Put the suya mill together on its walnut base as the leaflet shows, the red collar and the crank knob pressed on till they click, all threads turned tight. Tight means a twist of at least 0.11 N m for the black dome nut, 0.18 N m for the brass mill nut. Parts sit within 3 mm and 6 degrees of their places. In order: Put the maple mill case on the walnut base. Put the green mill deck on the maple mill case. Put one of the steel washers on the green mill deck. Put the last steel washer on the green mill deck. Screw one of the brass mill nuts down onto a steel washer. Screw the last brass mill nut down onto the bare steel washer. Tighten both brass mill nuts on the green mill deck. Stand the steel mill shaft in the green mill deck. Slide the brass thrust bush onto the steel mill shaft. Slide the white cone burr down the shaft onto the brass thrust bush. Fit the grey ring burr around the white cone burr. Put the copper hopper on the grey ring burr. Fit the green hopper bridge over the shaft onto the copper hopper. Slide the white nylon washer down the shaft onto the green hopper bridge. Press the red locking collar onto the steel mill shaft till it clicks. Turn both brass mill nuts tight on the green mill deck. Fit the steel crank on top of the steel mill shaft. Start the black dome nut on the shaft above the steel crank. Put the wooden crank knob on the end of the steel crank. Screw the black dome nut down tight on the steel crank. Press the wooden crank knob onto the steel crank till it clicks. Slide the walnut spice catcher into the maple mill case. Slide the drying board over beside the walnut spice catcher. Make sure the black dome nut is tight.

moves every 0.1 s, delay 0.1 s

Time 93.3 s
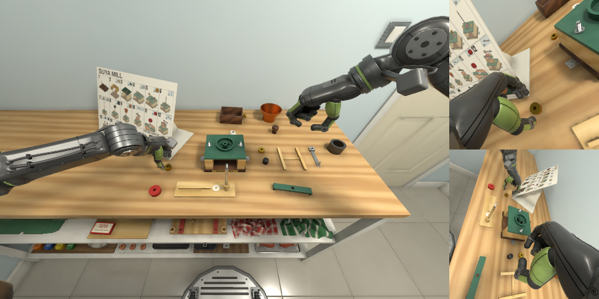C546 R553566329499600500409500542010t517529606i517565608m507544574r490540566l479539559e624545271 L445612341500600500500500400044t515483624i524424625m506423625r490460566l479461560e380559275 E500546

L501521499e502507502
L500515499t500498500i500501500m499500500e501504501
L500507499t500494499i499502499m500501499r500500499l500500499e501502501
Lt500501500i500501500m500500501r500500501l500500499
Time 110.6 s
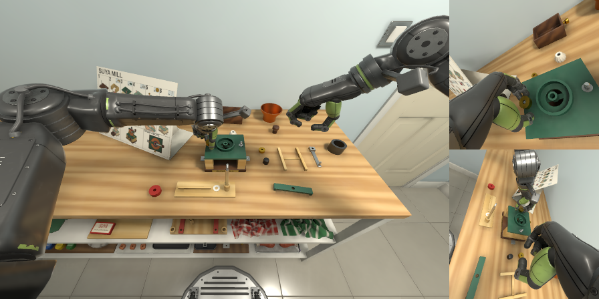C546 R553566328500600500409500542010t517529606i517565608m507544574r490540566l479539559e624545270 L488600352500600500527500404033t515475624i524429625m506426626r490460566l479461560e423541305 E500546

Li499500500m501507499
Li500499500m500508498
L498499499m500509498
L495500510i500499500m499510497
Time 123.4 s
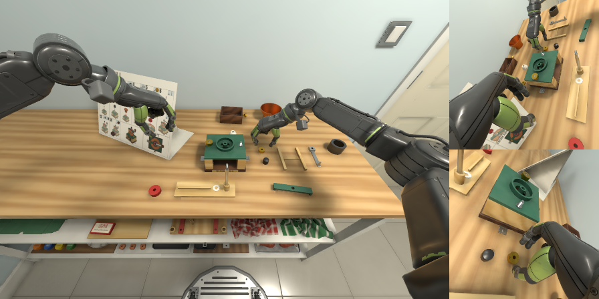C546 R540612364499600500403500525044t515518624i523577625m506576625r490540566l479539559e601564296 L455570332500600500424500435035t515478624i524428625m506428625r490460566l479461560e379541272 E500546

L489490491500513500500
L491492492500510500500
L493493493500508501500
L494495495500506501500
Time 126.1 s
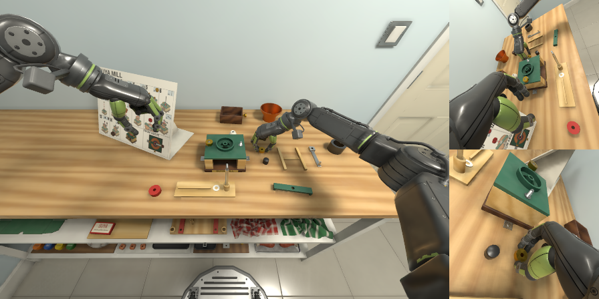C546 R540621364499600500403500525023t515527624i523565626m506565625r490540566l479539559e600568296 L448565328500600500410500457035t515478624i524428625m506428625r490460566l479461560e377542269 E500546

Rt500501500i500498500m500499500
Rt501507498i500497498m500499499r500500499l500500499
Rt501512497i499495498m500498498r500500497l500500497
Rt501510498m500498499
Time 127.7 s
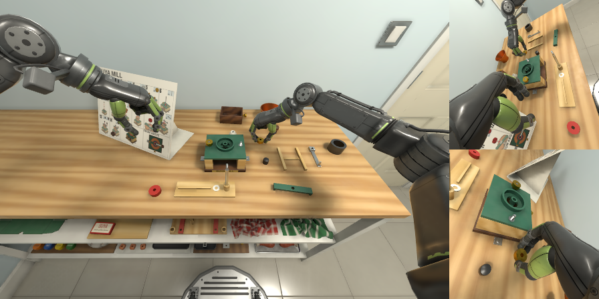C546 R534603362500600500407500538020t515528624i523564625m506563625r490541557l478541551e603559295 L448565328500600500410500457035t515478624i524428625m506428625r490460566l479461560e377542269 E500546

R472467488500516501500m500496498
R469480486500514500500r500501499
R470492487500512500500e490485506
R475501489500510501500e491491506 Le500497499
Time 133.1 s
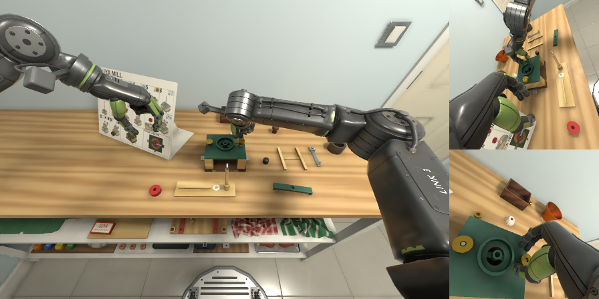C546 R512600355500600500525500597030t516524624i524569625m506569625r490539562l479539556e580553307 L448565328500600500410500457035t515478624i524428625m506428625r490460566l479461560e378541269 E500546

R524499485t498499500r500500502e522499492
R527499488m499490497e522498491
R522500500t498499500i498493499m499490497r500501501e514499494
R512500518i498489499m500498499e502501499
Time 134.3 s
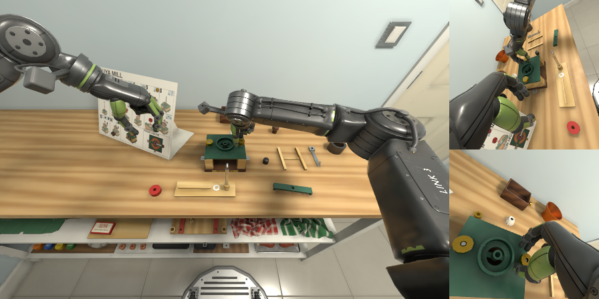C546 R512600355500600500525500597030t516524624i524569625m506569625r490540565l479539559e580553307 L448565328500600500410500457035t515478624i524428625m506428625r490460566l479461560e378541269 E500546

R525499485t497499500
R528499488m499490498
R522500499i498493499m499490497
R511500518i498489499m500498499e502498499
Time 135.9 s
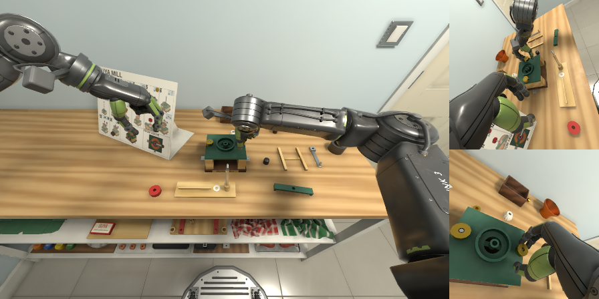C547 R516600351500600501525499597035t516525624i525576626m506574627r490540566l479539559e585553305 L449565327500600500410500457035t515478624i524428625m506428625r490460566l479461560e378541268 E500546

Ri498488498m500491497
R505500494i498487498e505497498
R515499491i498485498m500491497
R518499499i498484498
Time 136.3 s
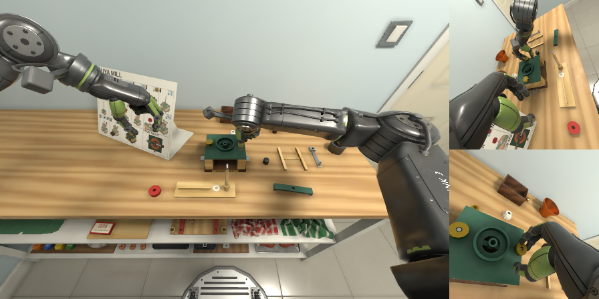C547 R517600350500600501525499597034t516525624i525577626m506569625r490540566l479539559e585553304 L448565327500600500410500457035t515478624i524428625m506428625r490460566l479461560e378541268 E500546

R513500516i498483497m500502501
R501499523i499489497m500505502
R489499517i500501500m500505502
R483500509i501507502
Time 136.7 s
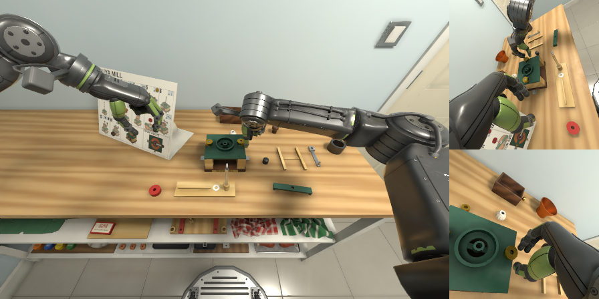C546 R521600356500600500525500597024t516524624i523560623m506566624r490540566l479539559e587553305 L448565328500600500410500457035t515478624i524428625m506428625r490460566l479461560e377541269 E500546

R480499505i501508502
R480499497t509505500
R484499484t511510500i500503500e491498503
R496500477t506508499e503498499
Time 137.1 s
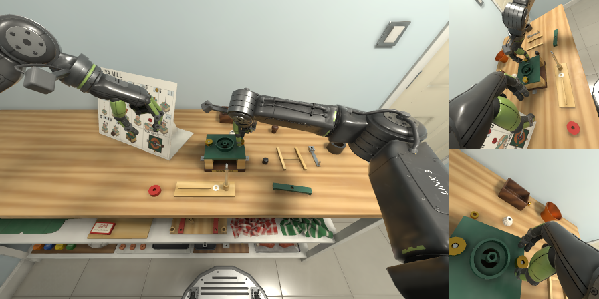C546 R513600358500600500525500597035t512519625i524568625m506569625r490540566l479539559e580554308 L448565328500600500410500457035t515478624i524428625m506428625r490460566l479461560e377541269 E500546

R512499481t500502500e515500495
R523500485t498499500e522501492
R527499487m499491498e522500491
R523500498i498493499m500491497e516499493
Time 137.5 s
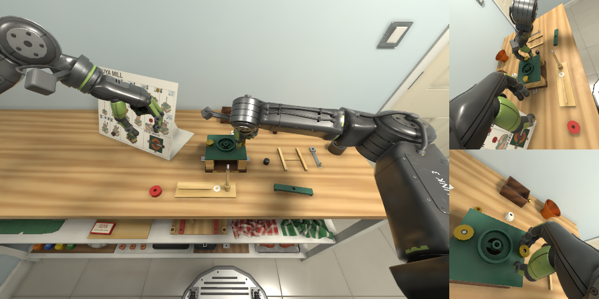C547 R516600351500600501525499597035t516526624i525576626m506576627r490540566l479539559e585553305 L449566328500600500410500457035t515478624i524428625m506428625r490460566l479461560e378541268 E500546

R513499517i498488499m500498499
R500498525m500501500
R488499517i500499500
R483500508i500502500
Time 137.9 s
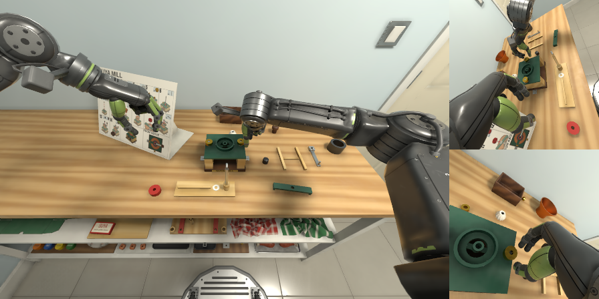C546 R521600357500600500525500597028t515525624i523567625m506568625r490540566l479539559e587553305 L448565328500600500410500457035t515478624i524428625m506428625r490460566l479461560e377541269 E500546

R480499504
R481499497t509506500
R484499484t511510500
R496500478t506508499
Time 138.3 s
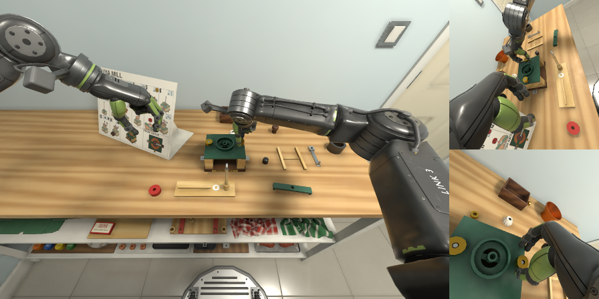C546 R513600358500600500525500597035t512519625i523569625m506569625r490540566l479539559e580553308 L448565328500600500410500457035t515478624i524428625m506428625r490460566l479461560e377541269 E500546

R512499481t500501500
R523500485t498499500e522498492
R527500487m500491498
R523500497i499493499m500491498
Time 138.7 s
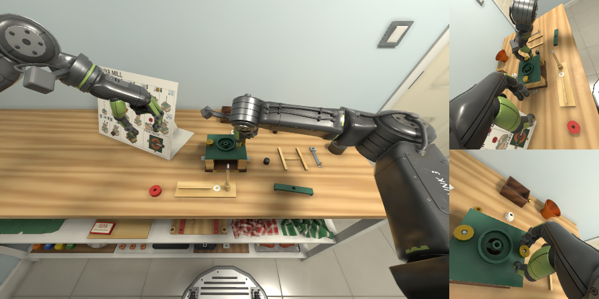C547 R516600351500600501525499597035t516525624i525575626m506576626r490540566l479539559e585553305 L449565328500600500410500457035t515478624i524428625m506428625r490460566l479461560e378541268 E500546

R513499517i498489499m500498500
R500498525
R489500517i500499500m500502501
R483500508i501501500
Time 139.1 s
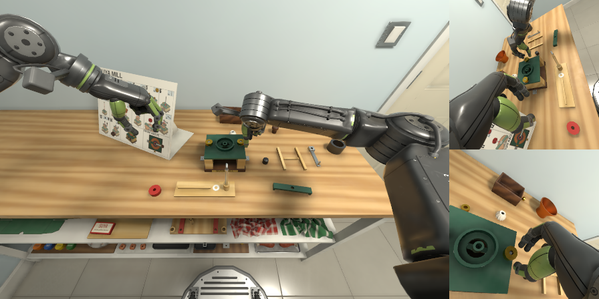C546 R521600356500600500525500597028t516525624i523568625m506568625r490540566l479539559e587553305 L448565328500600500410500457035t515478624i524428625m506428625r490460566l479461560e377541269 E500546

R480499505
R480499497t509505500i500501500
R484500484t511510500e491498503
R496500478t506509499e503498499
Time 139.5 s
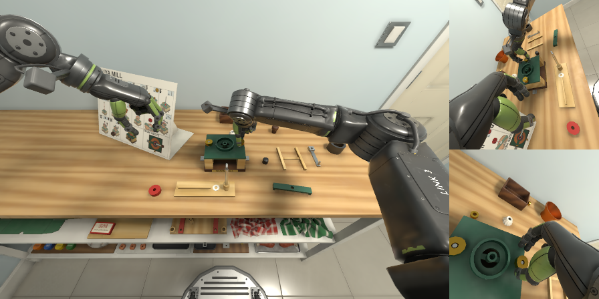C546 R513600358500600500525500597035t513519625i524569625m506569626r490540566l479539559e580554308 L448565328500600500410500457035t515478624i524428625m506428625r490460566l479461560e377541269 E500546

R512499481t500502500e514498495
R523499485t498499500m499496499
R526498487m499491497
R523499498m499491497
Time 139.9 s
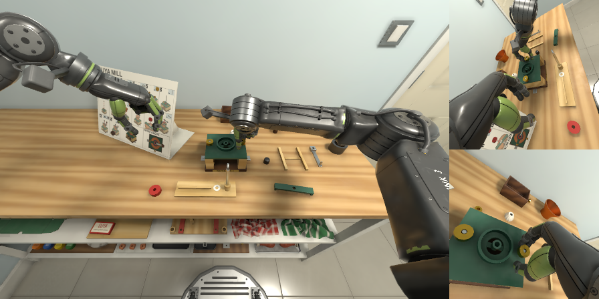C547 R516599351500600501525499597035t517526624i525575626m507576627r490540566l479539559e585552305 L449565328500600500410500457035t515478624i524428625m506428625r490460566l479461560e378541268 E500546

R513500517t499499500i498489498m500498499
R500499524i499494499m500501501
R488499517i500499500
R482499508i500501500
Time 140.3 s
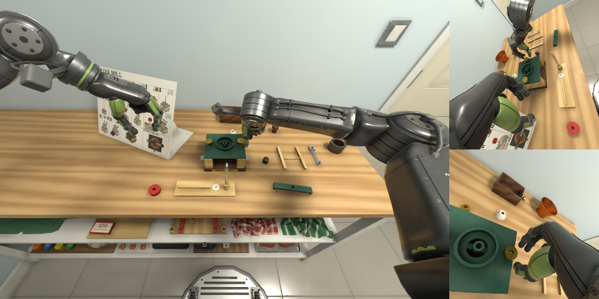C546 R521600356500600500525500597029t515524624i523568625m506568625r490540566l479539559e587553305 L448564328500600500410500457035t515478624i524428625m506428625r490460566l479461560e377541269 E500546

R480499504i500502500
R481499497t509506500
R485499484t510510500e491497503
R496499478t506508500
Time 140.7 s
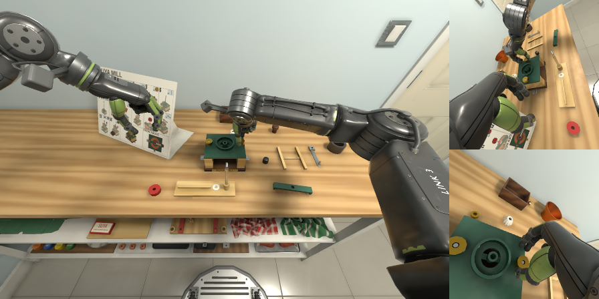C546 R513600358500600500525500597035t513519625i523569625m506569625r490540566l479539559e580553308 L448564328500600500410500457035t515478624i524428625m506428625r490460566l479461560e378541269 E500546

R512499481t500502500
R517500486t498499500
R511499491m500491498
Ri499494500m500489497
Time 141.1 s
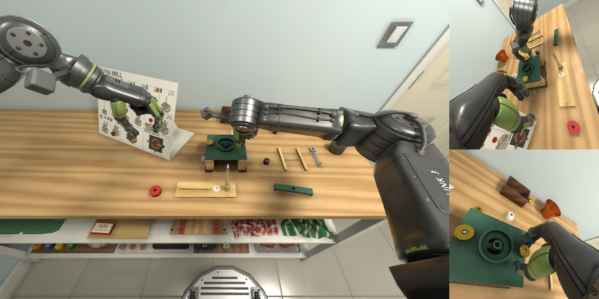C547 R515600351500600501525499597035t516526624i525575626m506577627r490540566l479539559e584553305 L449566328500600500410500457035t515478624i524428625m506428625r490460566l479461560e378541268 E500546

Ri498491500m500490497
Ri498488499m500490497
R506500494i498486498m500490497
R515500491i498485498
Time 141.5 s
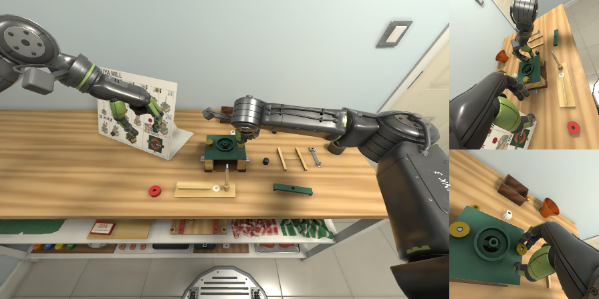C547 R516600351500600501525499597035t516525624i525577627m506572626r490540566l479539559e585553305 L448565327500600500410500457035t515478624i524428625m506428625r490460566l479461560e377541268 E500546

R518500499i498483497m500493497
R512500517i498482497m500502501
R500499524i498489497m500505502
R489499517i500503500m500506502
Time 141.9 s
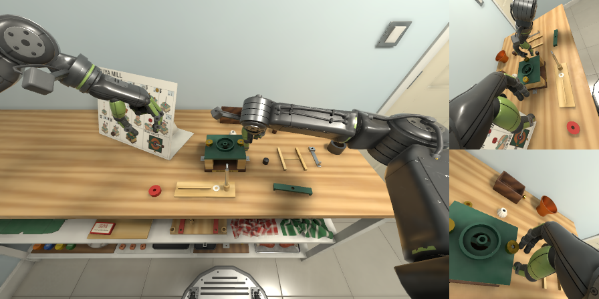C546 R521601354500600501525499597023t515525624i523562624m506564623r490540566l479539559e588554304 L448565328500600500410500457035t515478624i524428625m506428625r490460566l479461560e377541268 E500546

R483500508i501508502e482498507
R480499505i501508502e481498507
R480499497t509505500i501505501e483499506
R484499484t511510500e491500503
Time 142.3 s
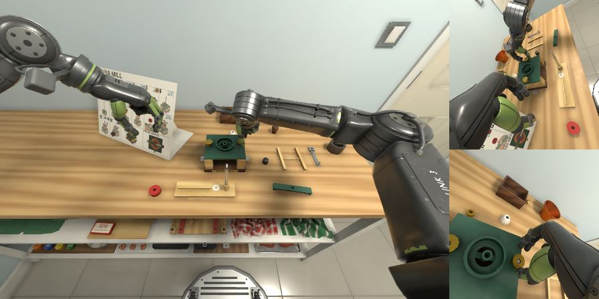C546 R515601358500600500525500597037t507516624i523567625m506569625r490540566l479539559e581554307 L448565328500600500410500457035t515478624i524428625m506428625r490460566l479461560e377542269 E500546

R496500478t506508499e503501499
R512499481t500501500e515501495
R523499485t498499500m499496499e522501492
R527499487m499491498e522500491
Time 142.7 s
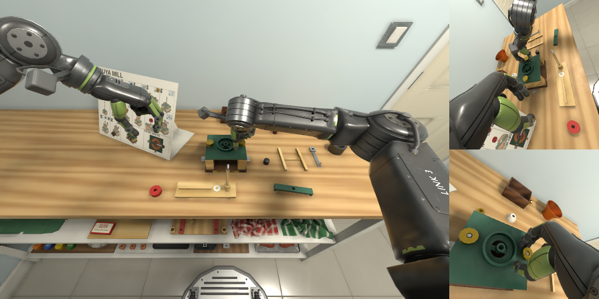C547 R514601352500600501525499597032t517526624i524569626m507577627r490540566l479539559e583554306 L449566328500600500410500457035t515478624i524428625m506428625r490460566l479461560e378542268 E500546

R523500498i498493499m499490498e516499493
R513499517i497488498m500497499
R500498525m500501500
R488499517i500499500
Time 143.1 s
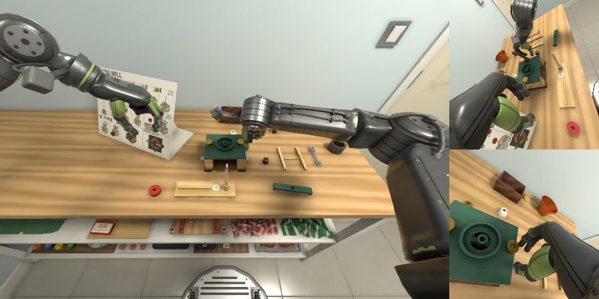C546 R521600354500600501525499597028t515525624i524569625m506567625r490540566l479539559e588553304 L448565328500600500410500457035t515478624i524428625m506428625r490460566l479461560e377541269 E500546

R483500508i501502501
R480499505
R481499497t509506500
R484499484t511510500
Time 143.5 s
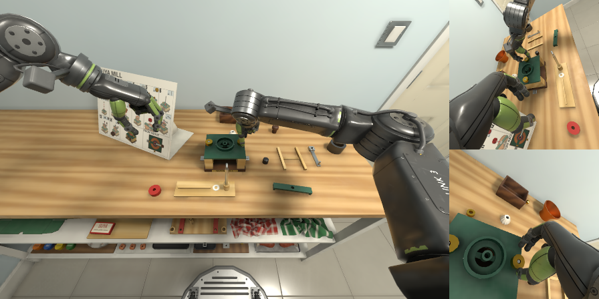C546 R515600359500600500525500597038t507516624i524569626m506569625r490540566l479539559e581553307 L448565328500600500410500457035t515478624i524428625m506428625r490460566l479461560e377541269 E500546

R495499477t507509499
R512499480t501502500
R524500485t498499500e522499492
R527500487m499490498e522498491
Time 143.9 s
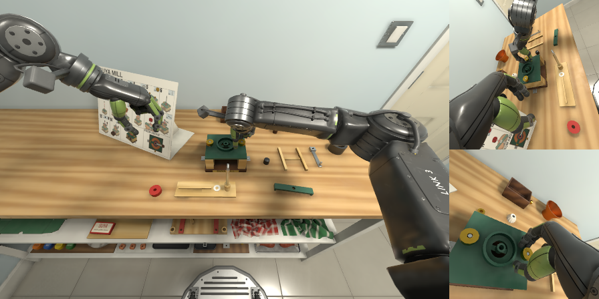C547 R514600352500600501525499597032t518526624i524569626m507577627r490540566l479539559e583554306 L449565328500600500410500457035t515478624i524428625m506428625r490460566l479461560e378541268 E500546

R523500498i498493499m500490498e516497493
R513499517t499499500i497489498m500497500e502499499
R500498525i498493498m500501500
R488499517i500499500
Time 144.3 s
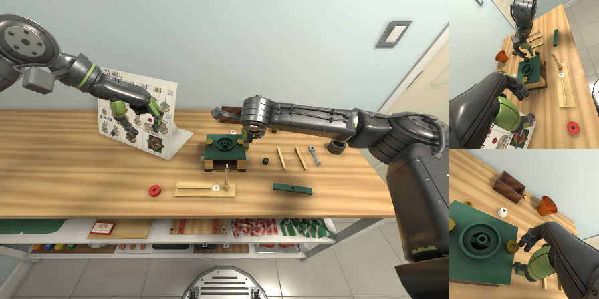C546 R521600354500600501525499597028t516525624i524569625m506567625r490540566l479539559e588553304 L448565328500600500410500457035t515478624i524428625m506428625r490460566l479461560e377541269 E500546

R483500508i501501500m500502500
R481499504
R481499497t509506500i500501500
R484499484t511510500
